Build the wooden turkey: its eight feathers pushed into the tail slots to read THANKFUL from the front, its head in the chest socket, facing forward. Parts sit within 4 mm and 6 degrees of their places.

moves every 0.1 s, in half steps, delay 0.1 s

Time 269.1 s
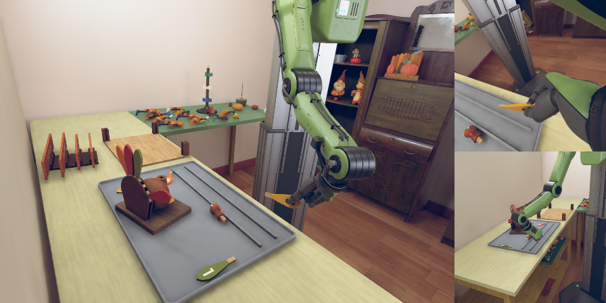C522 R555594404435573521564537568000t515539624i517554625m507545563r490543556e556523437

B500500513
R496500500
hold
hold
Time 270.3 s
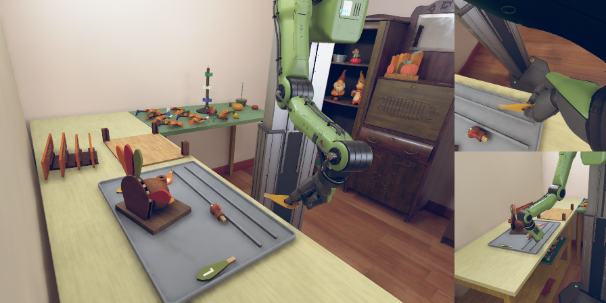C522 R547596408428567516566560546000t515539624i517554625m507545563r490543556e547532455

R405506548450542524500
R405502548449542523500
R402500552448544521500
R399498553446546517500
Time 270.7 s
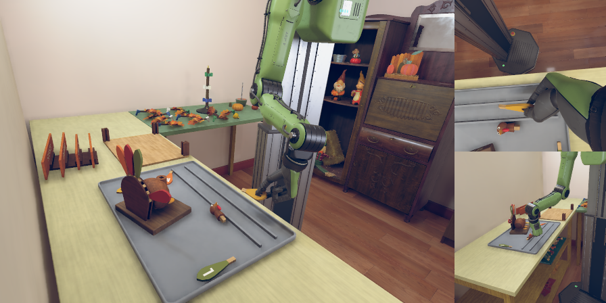C522 R530597418422561516562578505000t515539624i517554625m507545563r490543556e533534472

R394496553447546514500
R392494552450546511500
R394492551452546506500
R398490547457544501500
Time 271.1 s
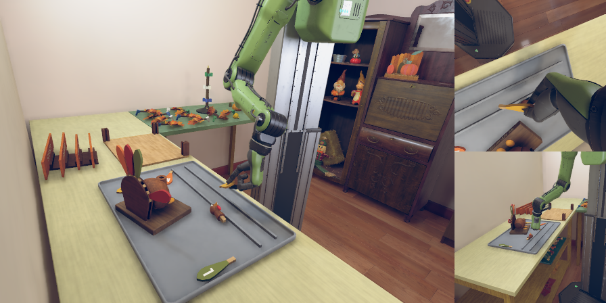C522 R508597429422559520547576456000t515539624i517554625m507545563r490543556e510525492

R401490543462542497500
R403490538465540496500
R403488534468540492500
R404488531472540491500
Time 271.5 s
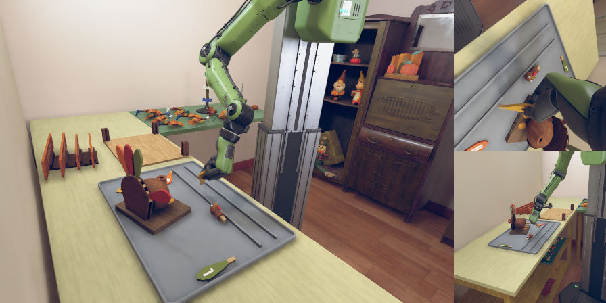C522 R484595440431568525526556421000t515539624i517554625m507545563r490543556e484501499

R405488527475542487500
R405488522477542486500
R402490515478544484500
R397490508477546482500
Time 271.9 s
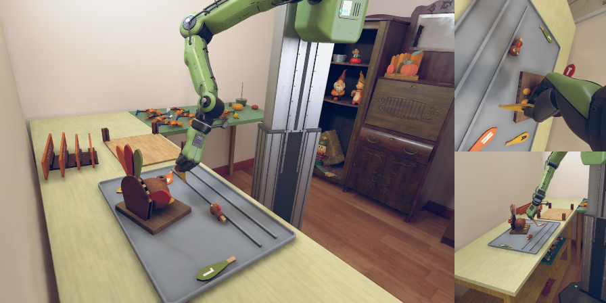C522 R465593446447579530505539408000t515539624i517554625m507545563r490543556e471483492

R387490501476550476500t504520492
R382488495473554473500
R379478488472556471500
R383466482471556469500
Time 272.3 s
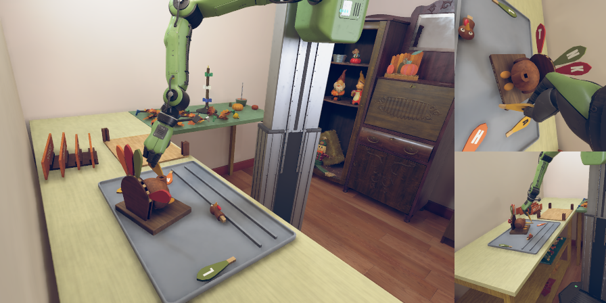C522 R441591446474592530475523406000t516539624i517554625m507545563r490543556e467473484

R392450473471554469500
R407438462471552469500
R426432452475550472500
R448438446479544477500
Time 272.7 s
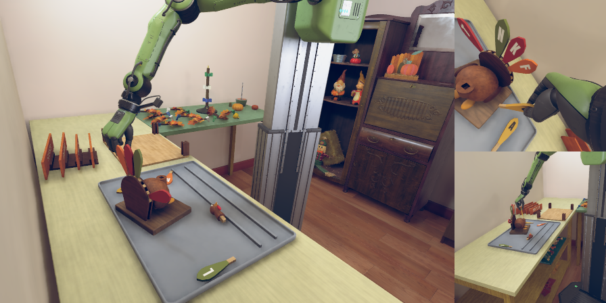C522 R420580439505599514445514418000t516539624i517554625m507545563r490543556e466470477

R484468453486530489500
R512502468491516500500
R518512486497506503500
R507506497499502503500
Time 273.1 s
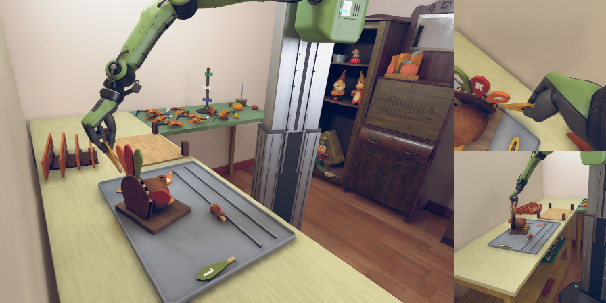C522 R418575430514599503431512429000t516539624i517554625m507545563r490543556e466469474

hold
hold
hold
R505498491500490500500
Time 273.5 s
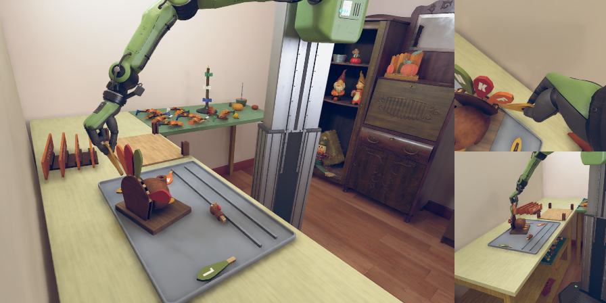C522 R418575429513599503431511429000t516539624i517554625m507545563r490543556e466469474

R509498485498480501500
R510500487498484501500
hold
R504500498
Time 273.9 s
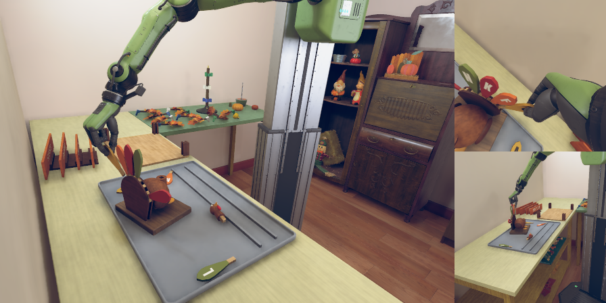C522 R420575427513599503438510422000t516539624i517554625m507545563r490543556e466470474

hold
hold
hold
R502500499501502502500
R504502498
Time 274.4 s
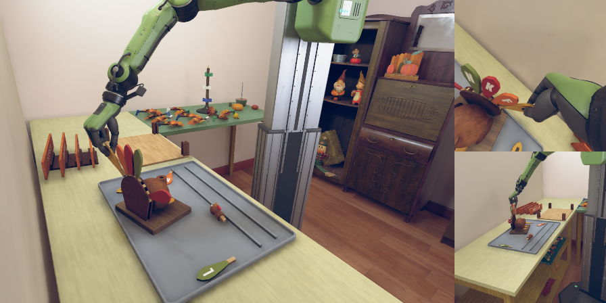C522 R420575427512599503437510423000t516539624i517554625m507545563r490543556e466470474

R505502498
R506504499
R506504499
hold
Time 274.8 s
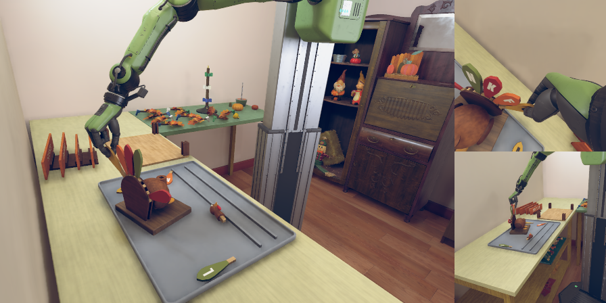C522 R421576427512599503437510423000t516539624i517554625m507545563r490543556e466470474

R504502498500502500500
R505504498
hold
R504502498500500500500
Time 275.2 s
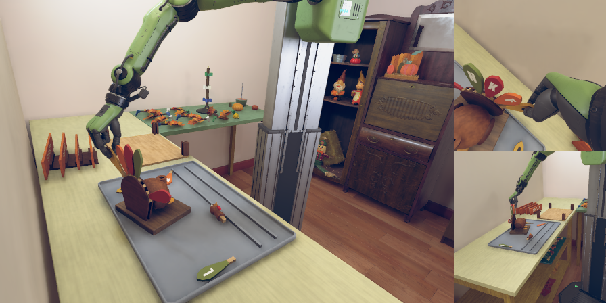C522 R421576427511599503436509424000t516539624i517554625m507545563r490543556e466470474

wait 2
R503502501500502500500t503524489i504476488
R503504503i505475487
R508506503500502500500t504525488i505474487
R511508500
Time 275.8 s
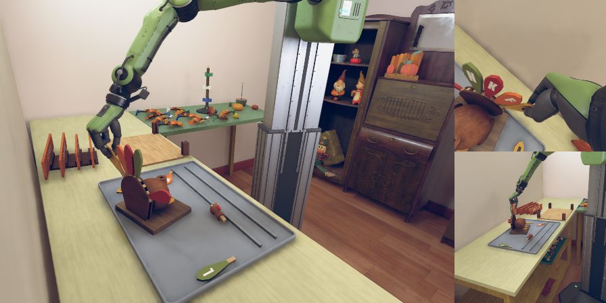C522 R422577427511599503435509425000t515539623i516554625m507545563r490543556e466471475

R514508496t504524489
R513508494498500501500
R511510495
R509510496496500502500
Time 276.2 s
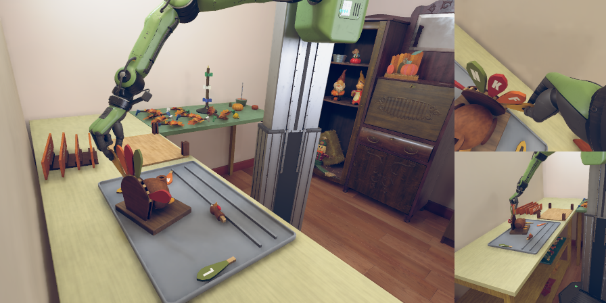C522 R424578427511599502435508425000t516540623i516555625m507545563r490543556e466472476

R508508494
R507504495
R505502498
hold
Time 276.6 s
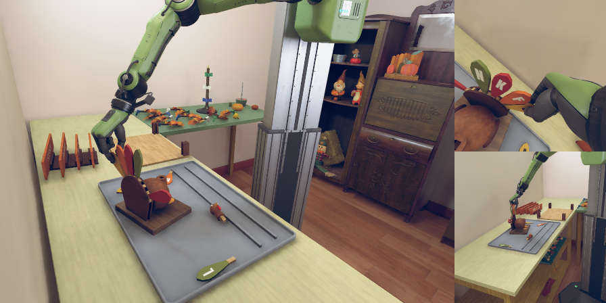C522 R425580426510600500435507425000t516540623i516555625m507545563r490543556e467473476

hold
R500500500
hold
hold
R502500499
R500500500
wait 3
R502500499t502517493i504481491
Rt501505498i501494498
R503500501t500499500i500501500
Rt500498500i500502500
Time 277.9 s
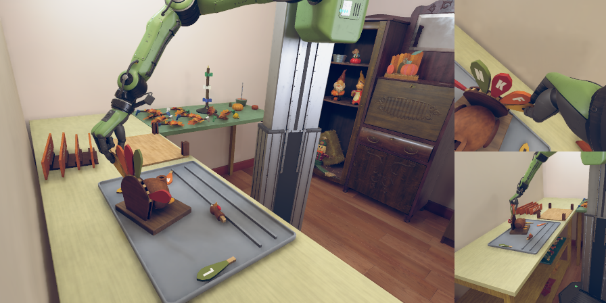C522 R425580426510600500435507425000t516538623i516555625m507545563r490543556e466473476

Rt500497500i499503500
R500498500t500496500i499504500m500500501
R498494501502500499500t500491501i499509500m500501503r500498505
R497490503504500498500m500499506r500499505
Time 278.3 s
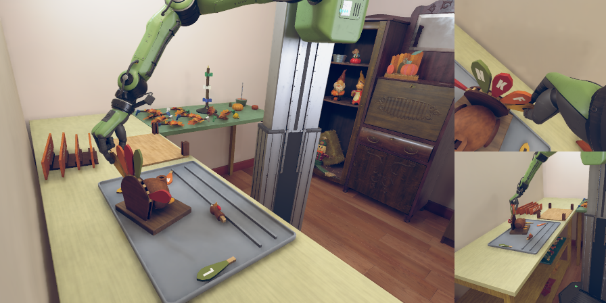C522 R425579426510599501435507425003t515534623i516560625m507545564r490543556e466472476

Rm500497506r500499505
Rm499499506r500499505
Rm499500505r500499505
Rm500500502
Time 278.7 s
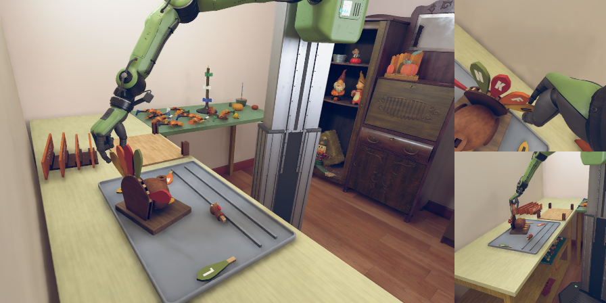C522 R424578426511599502435509425012t515528624i515567625m506543571r490540564e466471475

R498496501m500500502
R495484502505500498500
R488470503509500492500
R481460502505498481500
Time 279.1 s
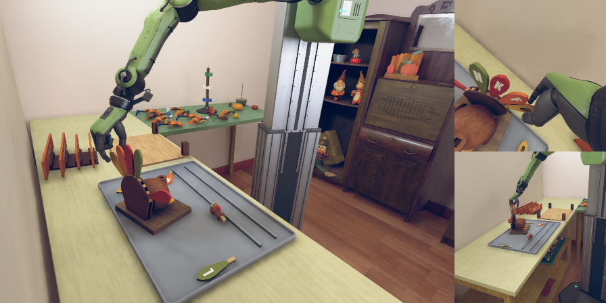C522 R424577427512599504435511425013t515528624i515567626m506543573r490540566e466469474

R476454500497500473500t500496500i500503500
R467458471481514482500t500491500i500508500
R466472436471530498500
R482498418471538513500
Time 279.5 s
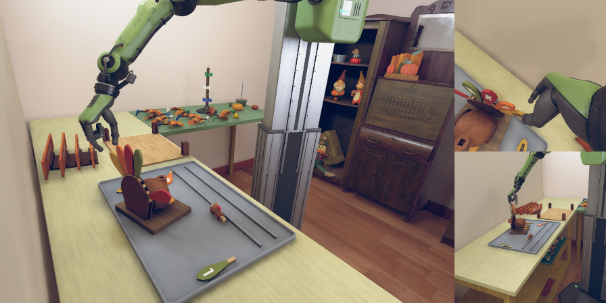C522 R419568424526597500434517427018t515524624i515570626m506544574r490540566e465467471

R505516417477538521500
R526520425481538526500
R535518436483540527500
R544514446483540525500
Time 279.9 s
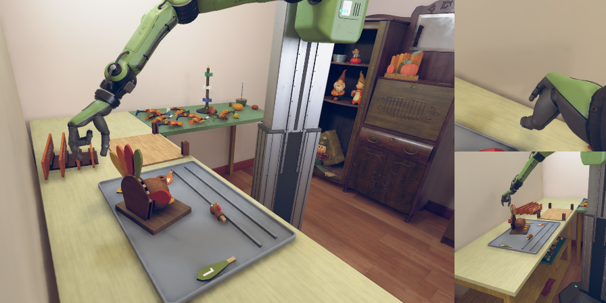C522 R418570406510597477416496446025t515519624i515575626m506544574r490540566e467472470

R552508449485542522500
R559506450489546520500
R565504450495550513500
R575502447501556506500
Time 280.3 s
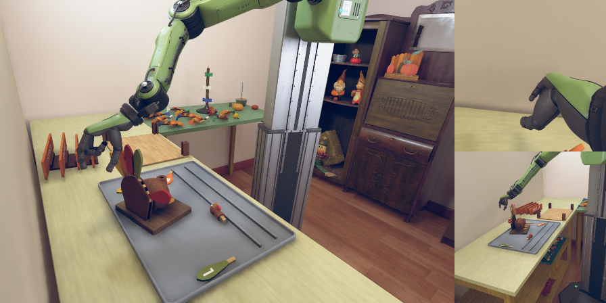C522 R430572394483593468405476481026t515519624i515575626m506544574r490540566e474491470

R585500450505560498500
R593498453511562486500
R596496456515564478500
R597494457515562474500
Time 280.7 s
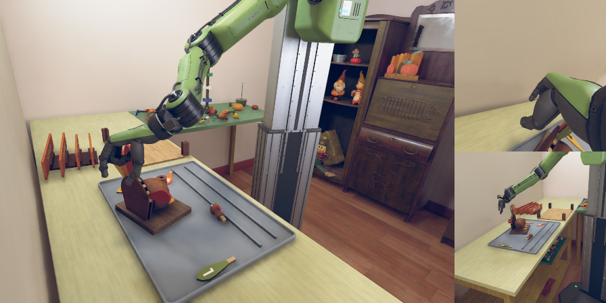C522 R448572384476596483404480522026t515519624i515575626m506544574r490540566e491508454

R597490462516560471500
R601484467518560470500
R605478471520558471500
R603474477519554474500
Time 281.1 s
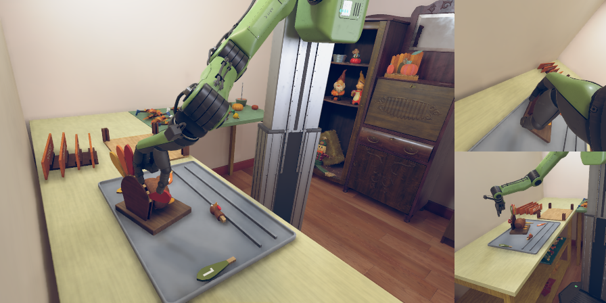C522 R470571377494600502421494561026t515519624i515575626m506544574r490540566e509508429

R595472482518546481500
R574476489514534487500
R550482495511522491500
R524490500507512495500
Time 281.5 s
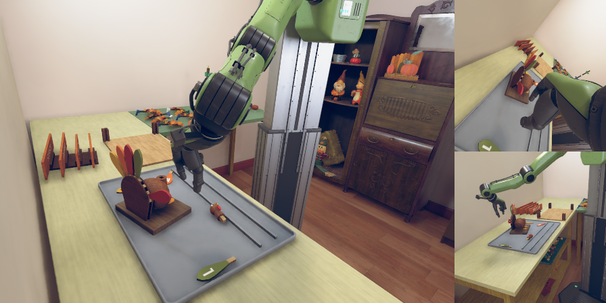C522 R489565374509599514442494581026t515519624i515575626m506544574r490540566e519499414

R506496499
hold
hold
hold
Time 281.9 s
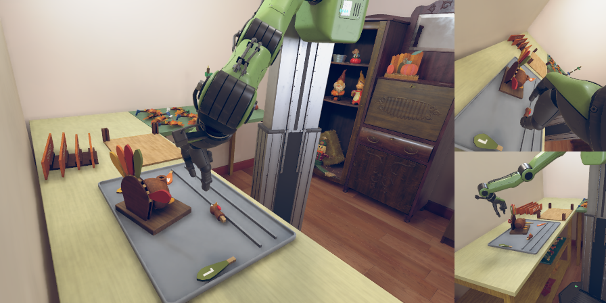C522 R491565374511598515444493583026t515519624i515575626m506544574r490540566e520498413

hold
B500500504
B500500515
B500500524
R504498498 B500500523
hold
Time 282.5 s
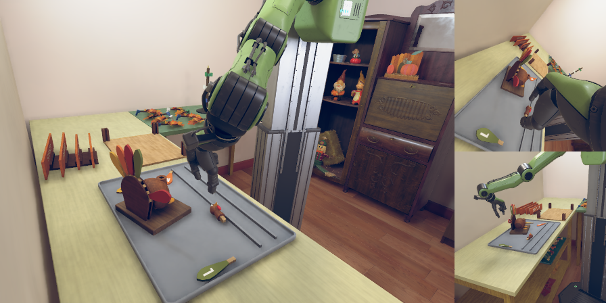C522 R497564370510598515441494580026t515519624i515575626m506544574r490540566e525498410

R499500503
hold
hold
hold
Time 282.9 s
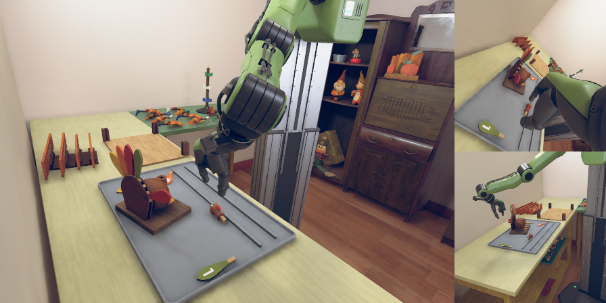C522 R498564369510598516440493580026t515519624i515575626m506544574r490540566e525498410

hold
hold
R500504500
R498516501e500516500
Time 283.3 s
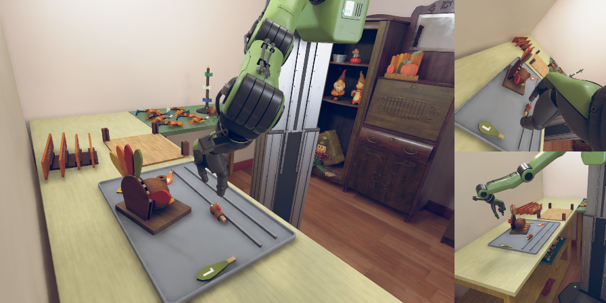C522 R498564369510598516440493580026t515519624i515575626m506544574r490540566e525498410

R500528500e500532500
R502540499e500542500
R502548499e502542499
R500554500e504542499
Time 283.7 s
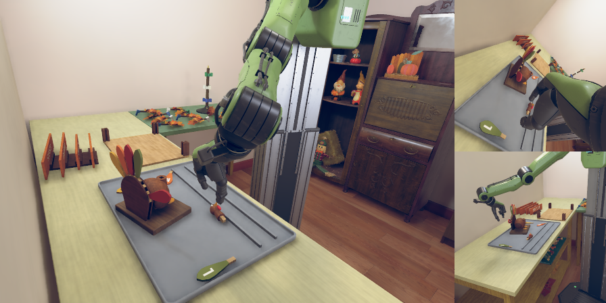C522 R498572369510598516440493580026t515519624i515575626m506544574r490540566e525506410

R500548500e502542499
R500546500e500544500
R500544500e500544500
R500544500e500544500
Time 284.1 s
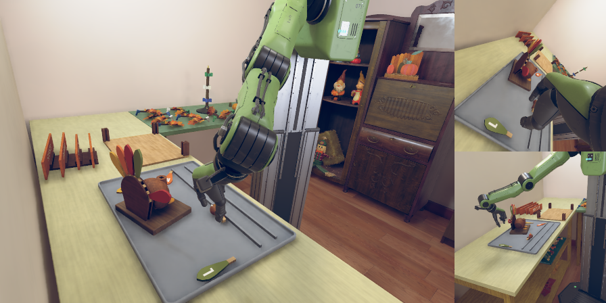C522 R498582369510598515440494580026t515519624i515575626m506544574r490540566e525515410

R499544498e500544500
R499546498e500544500
R500546500e500544500
R502544499e500544500
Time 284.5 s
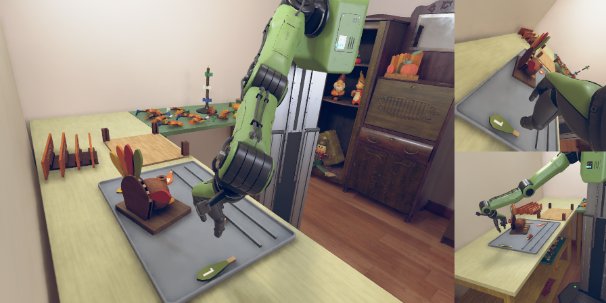C522 R498592369510598515440494580026t515519624i515575626m506544574r490540566e525525410

R502544499e500546500
R500544500e500546500
R500540500e498546501
R500532500e496544501
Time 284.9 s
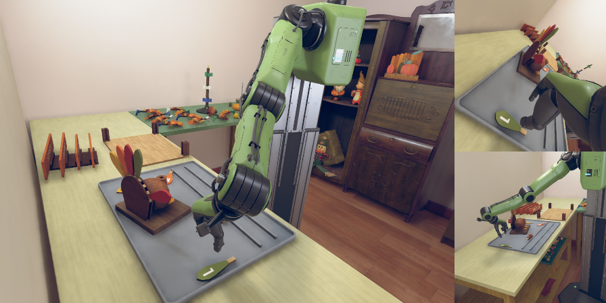C522 R498602369510598515440494580026t515519624i515575626m506544574r490540566e525535410

R500518500e498528501
R500506500
hold
hold
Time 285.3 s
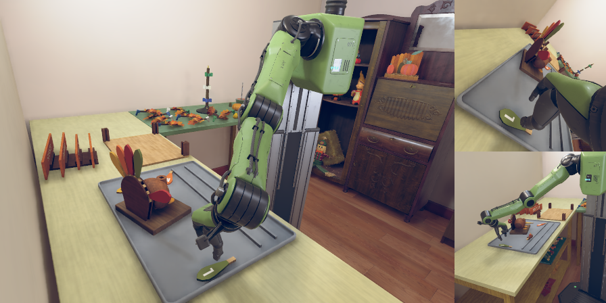C522 R498605369510598516440493580026t515519624i515575626m506544574r490540566e525538410

hold
hold
R500510500498500501500
R500520500
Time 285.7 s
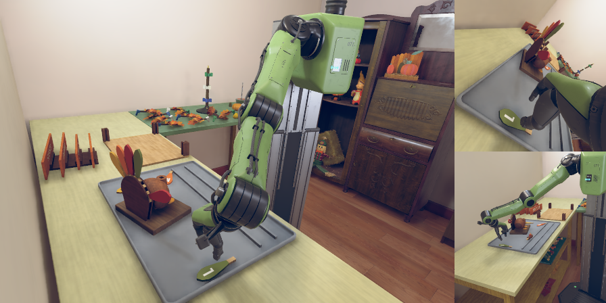C522 R498606369510598515440494580026t515519624i515575626m506544574r490540566e525538410

R500526500497502499500
R500524500497502497500
hold
R500504500
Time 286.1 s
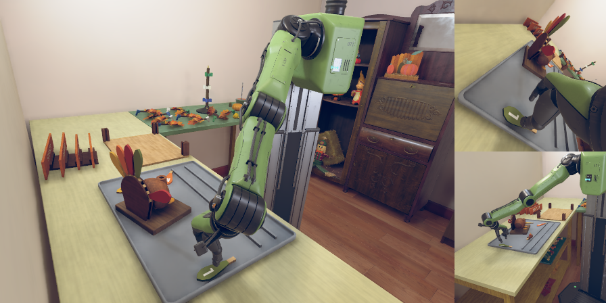C522 R498610369511598514441496580026t515519624i515575626m506544574r490540566e526537408

hold
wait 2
R504516500500498494500
R510532503498498490500
R510532505496500495500
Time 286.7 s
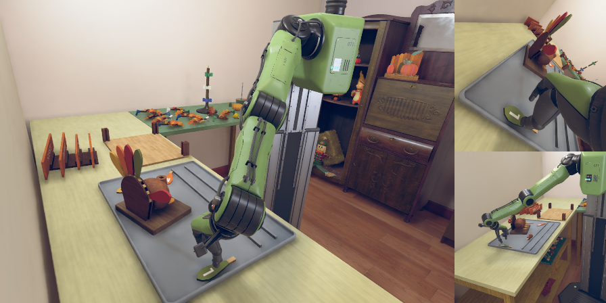C522 R498611369513598513440497580026t515519624i515575626m506544574r490540566e527536407

R505524502496500501500
R503514501
R501508502498500501500
R498506505500500500500
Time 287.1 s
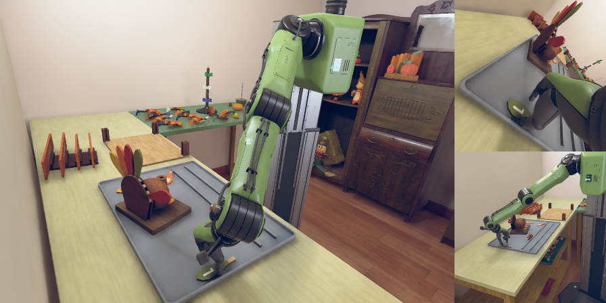C522 R500617369514598511440500580026t515519624i515575626m506544574r490540566e529534406

R495502508502500499500
R491500510503500497500
R490500512504500494500
R492500512
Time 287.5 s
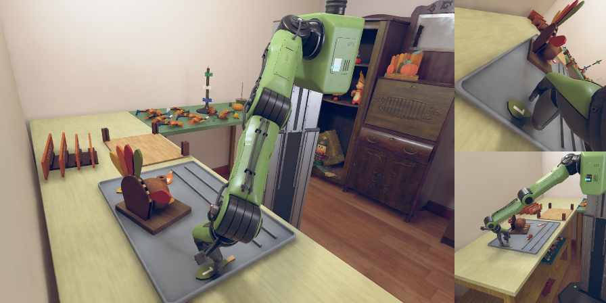C522 R498617371516598512440500580026t515518624i515575626m506544574r490540566e528532405

R493500509
R499498498t500501500
R502498489497500503500
R499496481493500509500
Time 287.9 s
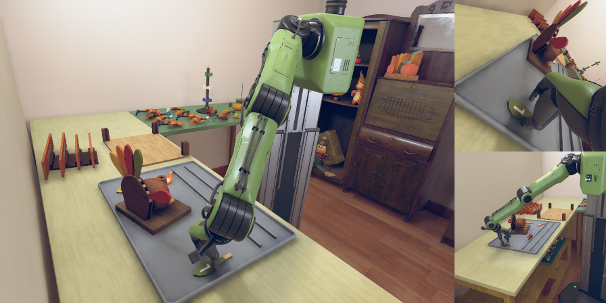C522 R497617372517598513440500580026t515519624i515575626m506544574r490540566e527532405

R492496479490500512500
R489496483490500512500
R489498487490500512500
R493500492493500509500
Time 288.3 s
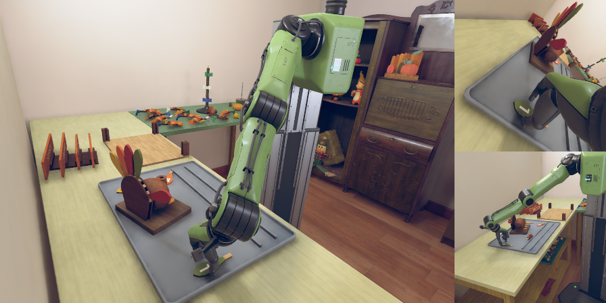C522 R496617368510599507440500580025t515519624i515575626m506544574r490540566e527537408

hold
R500500500
hold
hold
R502502499497500503500
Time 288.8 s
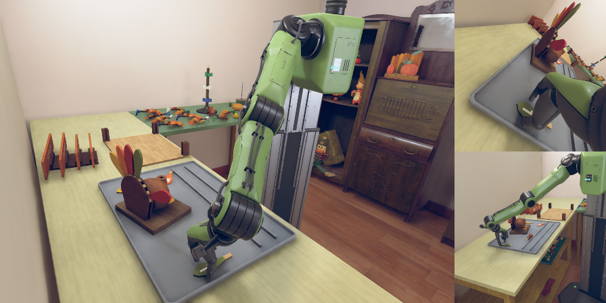C522 R495617367506600504440501580025t515519624i515575626m506544574r490540566e526540410

R501506497494498507500
R501508497494498507500
R500508500495500504500t500504500i500495500
R502504499497500503500t500512500i500488500
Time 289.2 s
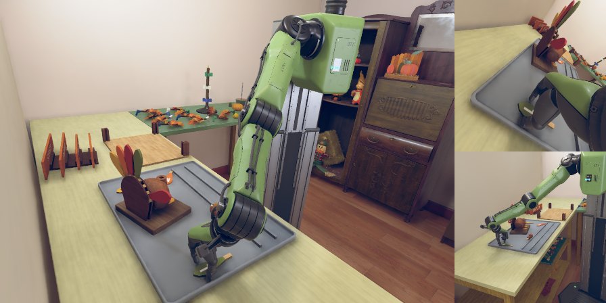C522 R495618366502600500439501579025t515519624i515575626m506544574r490540566e525543413

R503502501499500503500i500487500
Rt500501499i500497499
R500500500t500505498i501493497m500500499r500500499
Rt500506498m500500497r500500497
